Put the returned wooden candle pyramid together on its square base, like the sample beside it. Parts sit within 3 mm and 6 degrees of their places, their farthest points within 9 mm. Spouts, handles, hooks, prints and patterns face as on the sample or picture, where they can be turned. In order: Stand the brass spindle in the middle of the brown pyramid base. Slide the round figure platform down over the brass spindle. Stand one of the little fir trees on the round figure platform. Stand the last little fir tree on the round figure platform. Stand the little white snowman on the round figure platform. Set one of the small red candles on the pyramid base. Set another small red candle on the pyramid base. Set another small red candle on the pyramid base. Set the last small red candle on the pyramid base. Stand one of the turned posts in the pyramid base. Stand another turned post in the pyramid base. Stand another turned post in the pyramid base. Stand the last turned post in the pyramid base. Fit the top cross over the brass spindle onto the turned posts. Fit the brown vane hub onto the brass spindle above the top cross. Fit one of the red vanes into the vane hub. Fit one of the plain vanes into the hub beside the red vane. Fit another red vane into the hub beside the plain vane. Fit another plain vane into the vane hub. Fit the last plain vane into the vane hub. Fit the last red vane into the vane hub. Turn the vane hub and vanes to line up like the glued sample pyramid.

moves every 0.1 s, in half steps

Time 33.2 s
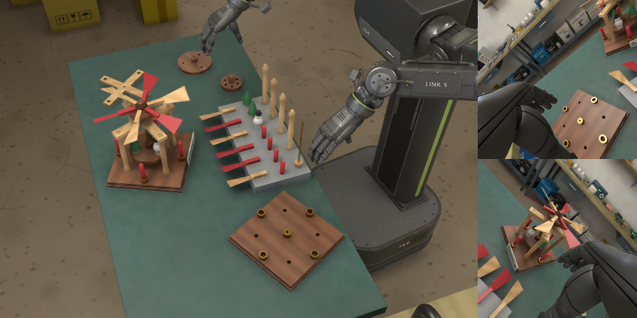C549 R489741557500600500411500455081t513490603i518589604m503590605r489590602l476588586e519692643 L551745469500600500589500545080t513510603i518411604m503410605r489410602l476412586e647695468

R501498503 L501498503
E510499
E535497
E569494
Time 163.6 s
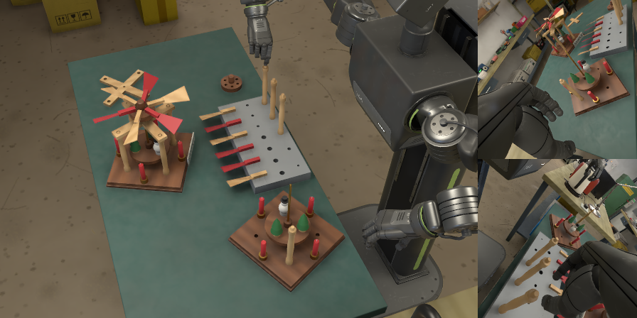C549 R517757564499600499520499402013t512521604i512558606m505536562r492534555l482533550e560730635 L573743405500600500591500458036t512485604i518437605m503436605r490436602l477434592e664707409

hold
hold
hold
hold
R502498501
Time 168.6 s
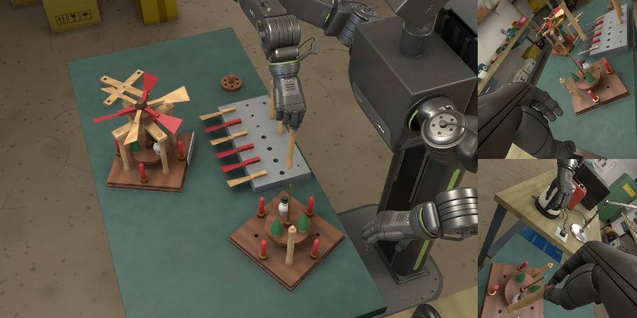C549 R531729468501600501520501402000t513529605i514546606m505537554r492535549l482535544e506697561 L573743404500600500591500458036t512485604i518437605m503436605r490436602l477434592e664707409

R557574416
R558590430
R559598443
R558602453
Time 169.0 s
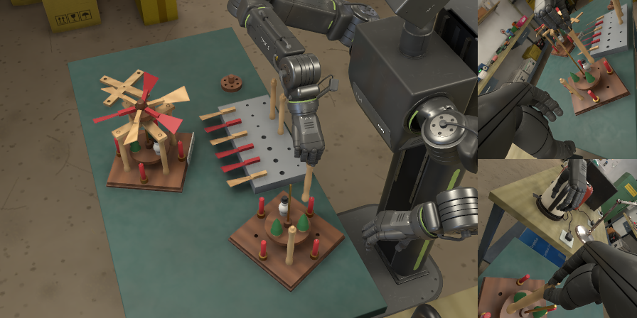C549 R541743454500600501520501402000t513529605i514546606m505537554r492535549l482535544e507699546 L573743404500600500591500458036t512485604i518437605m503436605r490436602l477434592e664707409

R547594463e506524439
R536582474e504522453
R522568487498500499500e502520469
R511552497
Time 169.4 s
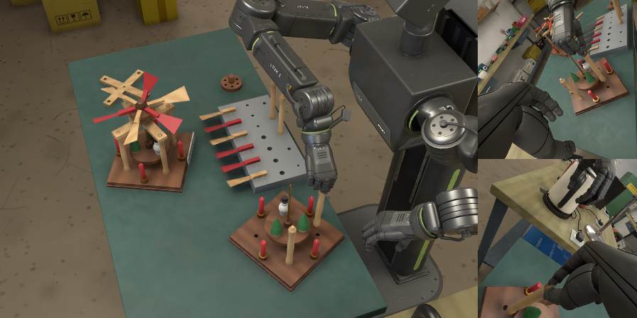C549 R547758448501600501520500402000t513529605i514546606m505537554r492535549l482535544e507702537 L573743404500600500591500458036t512485604i518437605m503436605r490436602l477434592e664707409

R504534501t502509498i501491497
Rt502507498i500493498m500500501l501499501
Rm500500502r500500501
Rl500499502
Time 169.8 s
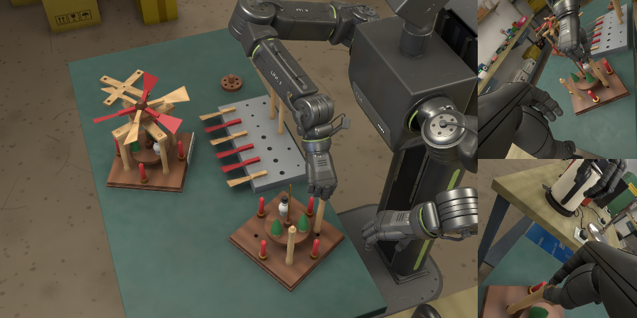C549 R548762448501600500520500402000t514529605i513546606m505537555r492535549l482534544e507704536 L573743404500600500591500458036t512485604i518437605m503436605r490436602l477434592e664707409

Rt500507498m500500502r500499502l500500501
hold
hold
R501498504
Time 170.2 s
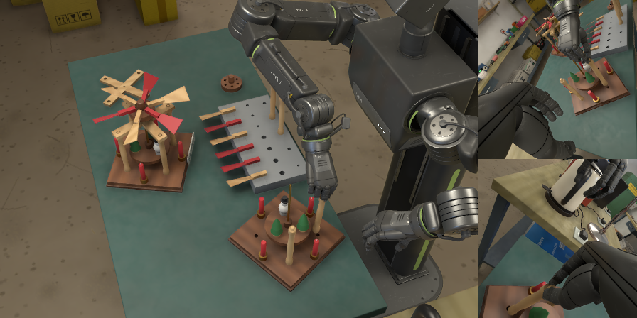C549 R548762448501600500520500402000t514529605i513546606m505537557r492535551l482534545e507704536 L573743404500600500591500458036t512485604i518437605m503436605r490436602l477434592e664707409

hold
hold
hold
R503502505497500497500
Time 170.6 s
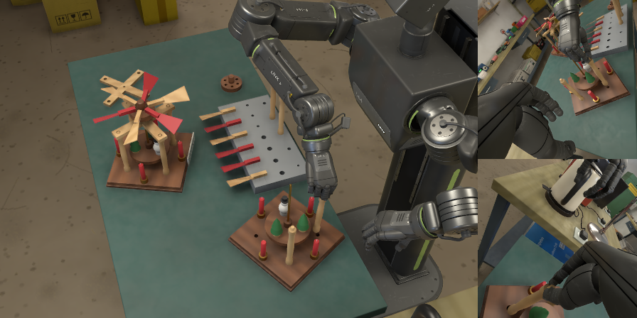C549 R548762448501600500520500402000t514529605i513546606m505537557r492534551l482534546e507704536 L573743404500600500591500458036t512485604i518437605m503436605r490436602l477434592e664707409

R503508505493500494500
R503508505
hold
hold
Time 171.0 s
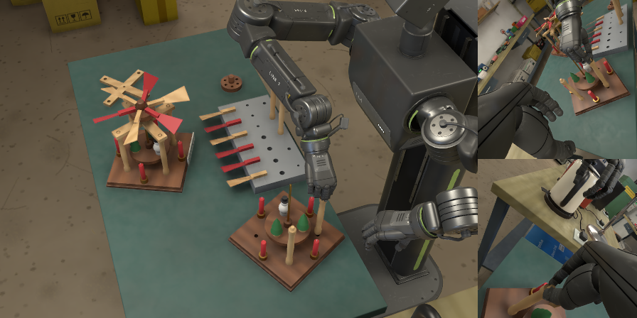C549 R548763449503600497520497402000t514529605i513546606m505537557r492534551l482534546e506706537 L573743404500600500591500458036t512485604i518437605m503436605r490436602l477434592e664707409

hold
R501502502
R501506502499500498500
R501508502
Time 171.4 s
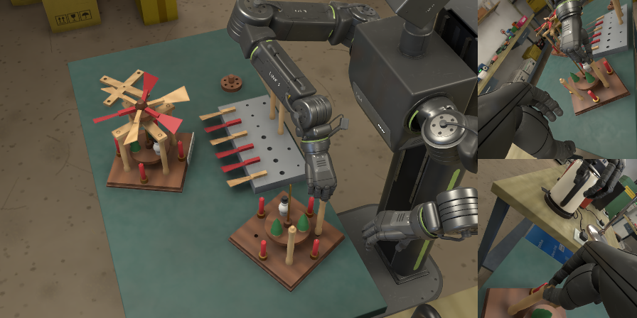C549 R548764448504600497520497402000t514529605i513546606m505537557r492534551l482534546e506707537 L573743404500600500591500458036t512485604i518437605m503436605r490436602l477434592e664707409

R499508502
R501506504
hold
hold
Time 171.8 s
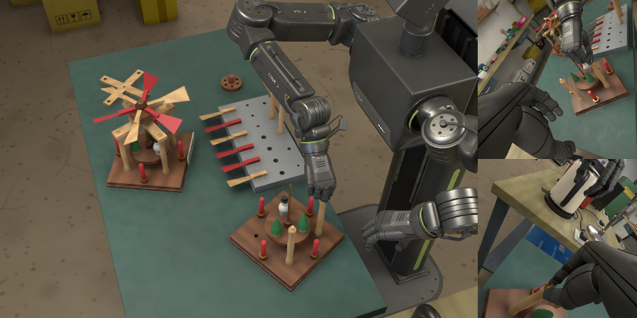C549 R548765448505600497520496402000t514529605i513546606m505537557r492534551l482534546e506707537 L573743404500600500591500458036t512485604i518437605m503436605r490436602l477434592e664707409

Rt499508498i501492498
Rt499509497i501491497
R499504502t500511497i502489496m500500499r500501499
R499510502i502488496m500500498r500501498l500500499
R501516502t500511497l500501498
R501522502m500500498r500500498
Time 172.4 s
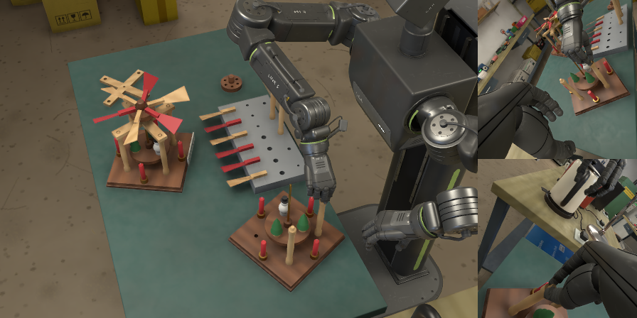C549 R548765448505600497520496402000t513530605i513547606m505537555r492535549l482534545e506708537 L573743404500600500591500458036t512485604i518437605m503436605r490436602l477434592e664707409

R501526502m500500498r500501498
R501528502
R499530502
R499526502
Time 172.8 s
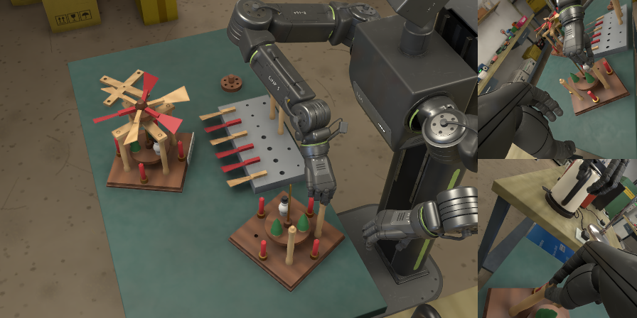C549 R548767449505600496520495402000t513531604i513547606m505537553r492536547l482535543e505709537 L573743405500600500591500458036t512485604i518437605m503436605r490436602l477434592e664707409

hold
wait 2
R498512501
R498500501t501507498i502490497l500500499
R498498501t500502499i500496499l500500499
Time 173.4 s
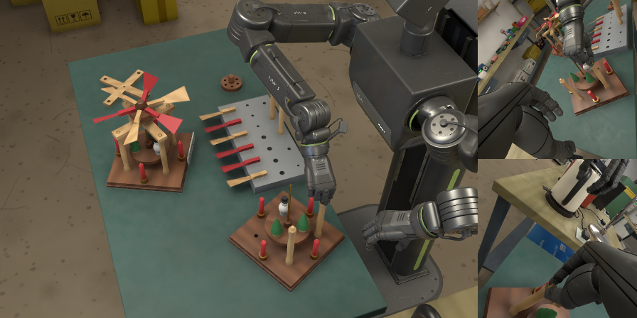C549 R548767448504600497520496402000t513531605i514547606m505537553r492536547l482535543e505709537 L573743404500600500591500458036t512485604i518437605m503436605r490436602l477434592e664707409

R499496502t499500500i500501500l500500501
Rt500500499i500502500l500500501
R501494504t500499499i500503500
R501480504t500499499i499504500e503484505
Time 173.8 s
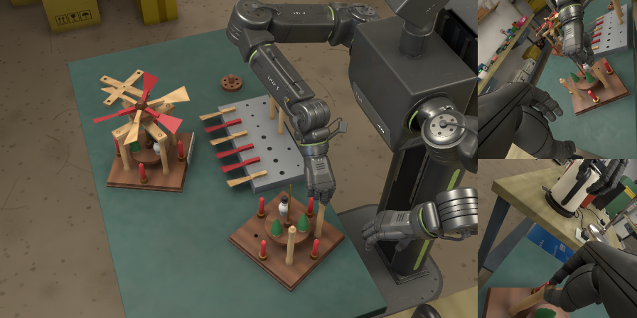C549 R548766448505600497520496402001t513528604i514547606m505537553r492536547l481535544e505709537 L573743404500600500591500458036t512485604i518437605m503436605r490436602l477434592e664707409

R499462510
R493456535500492500500t500494500i498512498m500500503r500499502l501499502
R485460564500484500500t500490500i499515499m500500505r500498503l501499503
R479474596500476500500t500493501i499510499m500500503r500498506l501498504
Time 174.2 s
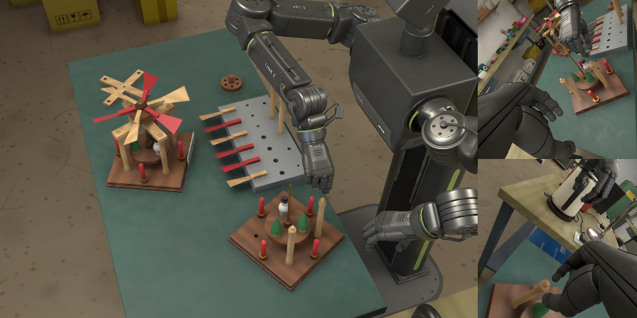C549 R547760453504600497524496403010t513523604i512555606m505537556r492535549l482534545e505706543 L573743404500600500591500458036t512485604i518437605m503436605r490436602l477434592e664707409

R474486613501470502500t500497500i500503499m500498504l500499503e477520610
R474494621501468502500m500499503l500499503e483526618
R474496623501468502500t500501500m500499503r500500502e491534620
R474498623502468501500m500500502e499540622
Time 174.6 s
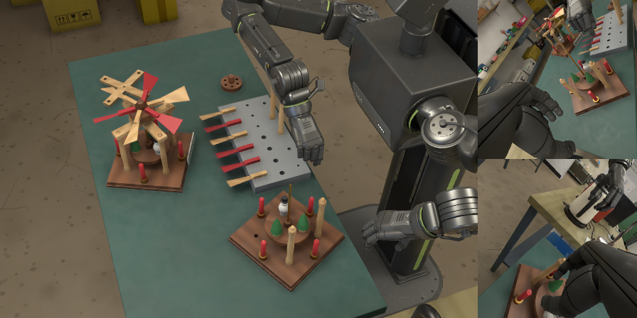C549 R541758475503600497542496409014t513521604i512558605m505536560r492534554l482533549e502710563 L573743404500600500591500458036t512485604i518437605m503436605r490436602l477434592e664707409

R473498625504466501500r500500502l500500501e508540620
R473498625504466501500m500501501e518536619
R475498626501466502500m500501501
R476496624501466502500m500501501
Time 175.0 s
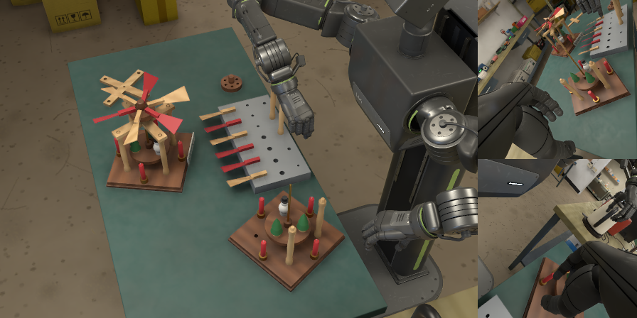C549 R537758496502600498559497419014t513521605i512558605m505536561r492534556l482533550e504716584 L573743404500600500591500458036t512485604i518437605m503436605r490436602l477434592e664708409

R474496623501466502500
R474496623504466501500
R474498623504468501500e555518595
R474496621501468502500
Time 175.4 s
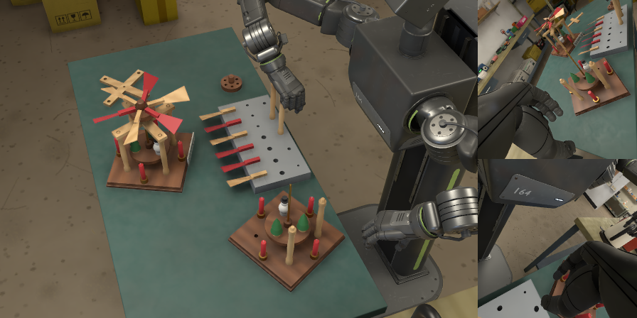C549 R532757515501600499572499431014t513521605i512558605m505536562r492534556l482533550e512722603 L573743404500600500591500458036t512485604i518437605m503436605r490436602l477434592e664708409

R476498616501470502500
R481498596501474502500
R485498571502480501500e537498539
R493498542
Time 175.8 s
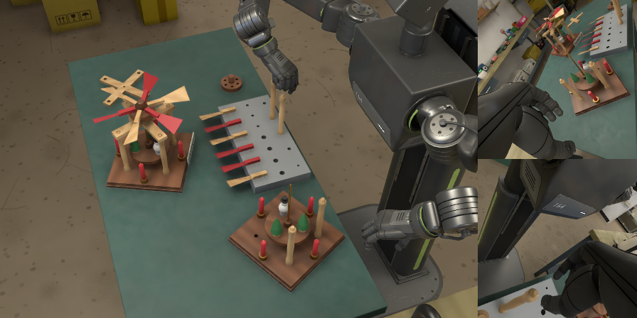C549 R528756533500600499583499444014t513521605i512558605m505536562r492534556l482533550e522724615 L573743405500600500591500458036t512485604i518437605m503436605r490436602l477434592e664707409

hold
R500500506502498501500
hold
hold
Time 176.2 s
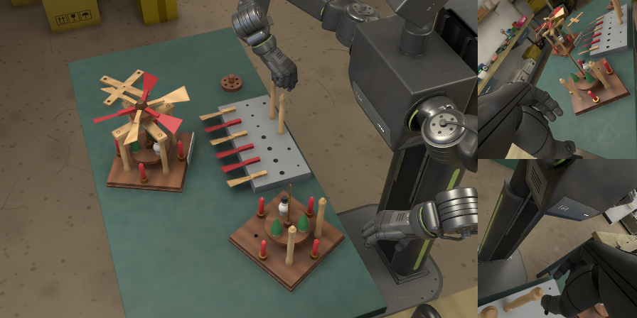C549 R528756534500600500583500445014t513521605i512558605m505536562r492534556l482533550e523723616 L573743404500600500591500458036t512485604i518437605m503436605r490436602l477434592e664707409

hold
hold
R502500501
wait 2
R502516501
R502532501t500503500i500498500
R504542501t500505500i500496500
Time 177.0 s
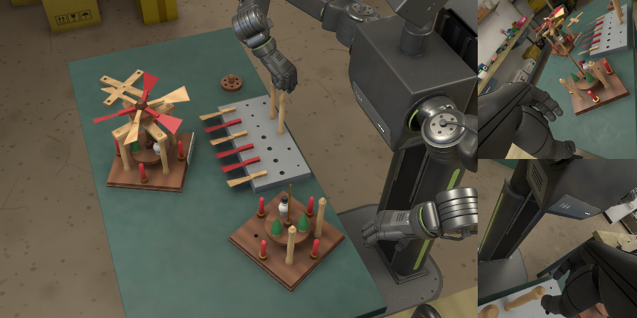C549 R528759534500600500583500445013t513521605i513558605m505536562r492534556l482533550e523724616 L573743404500600500591500458036t512485604i518437605m503436605r490436602l477434592e664707409

R503540503t500505500
R503526503t500504500i500496500
Rt500504500i500496500
R502502501t500504500i500496500
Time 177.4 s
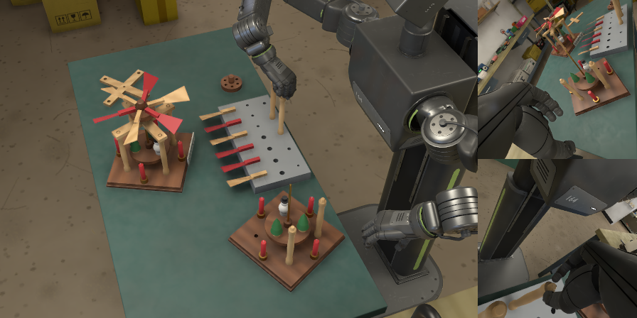C549 R528764534500600500583500445006t513526605i513554605m505536562r492534556l482533550e523726616 L573743404500600500591500458036t512485604i518437605m503436605r490436602l477434592e664707409

Rt500504500i501496500
Ri501496500
Rt500503499i500497499
Rt501507497i501494497m500500498r500500498l500500498
R502496501t501509497i501492497m500500497l501500498
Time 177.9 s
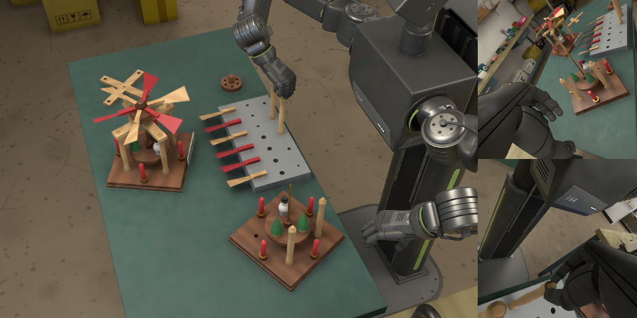C549 R528764534500600500583500445000t513530604i513550605m505537562r492534555l482533550e523725616 L573743404500600500591500458036t512485604i518437605m503436605r490436602l477434592e664707409

R502480501r500500497
R501460498i501494499m500500497l501501498
R491450479500502500500r500500498l500500498
R479450453500504500500t500506498m500500497r500500498l500500498e460472454
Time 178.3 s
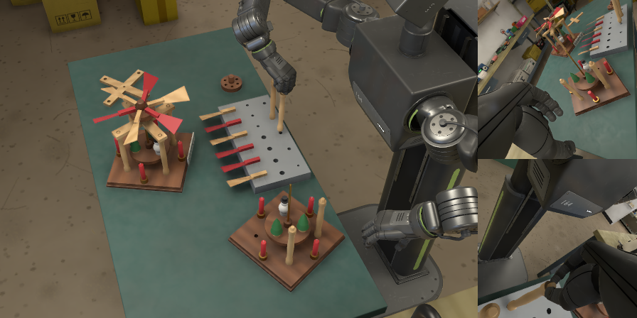C549 R528759533500600500583500445000t513531604i514549605m506537558r492534552l483533547e522724615 L573743404500600500591500458036t512485604i518437605m503436605r490436602l477434592e664707409

R463460420500508500500e443458427
R453468397500510500500m500500497r500500498l500501498e435456408
R448474385500510500500e436462398
R447474380499510502500e440472389
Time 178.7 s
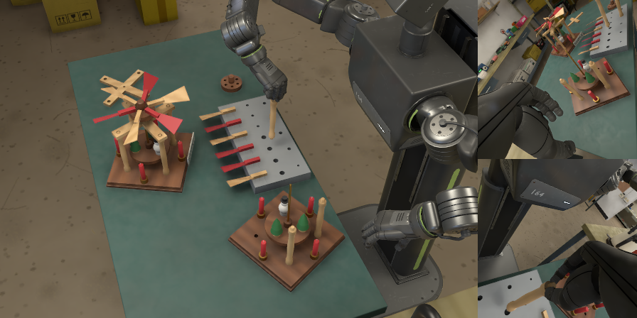C549 R520753517501600501580500441000t513531604i514549605m506537555r492534550l482534545e512717601 L573743404500600500591500458036t512485604i518437605m503436605r490436602l477434592e664707409

R447476380499510502500m500501499r499501498l500501499e449474387
R447476380499512502500e458478385
R445476380498512501500e467480384
R447476380498512501500e475482384
